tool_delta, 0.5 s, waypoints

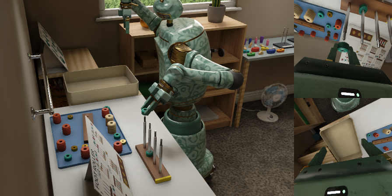R -118 522 1848, -1 100 0, 16 0 -99, 110. L 0 706 1205, -62 74 -24, 36 -1 -93, 32. Base. Camera 933, 0 47 88, 100 -1 0

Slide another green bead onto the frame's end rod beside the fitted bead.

R500500500 L579497590500501500490 B500500500
